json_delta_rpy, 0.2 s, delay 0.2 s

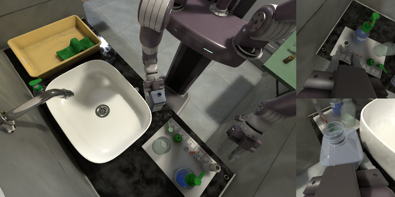R 382 16 815, 50 65 -57, 79 -61 1, 68. L 425 372 913, 64 6 -77, 11 -99 1, 37. Base. Camera 679 83 1476, -40 -16 -90, -59 79 13

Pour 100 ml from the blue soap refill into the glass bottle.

{"right": {"position": {"x": -0.1, "y": -0.3, "z": 3.4}, "grip": 0.66}}
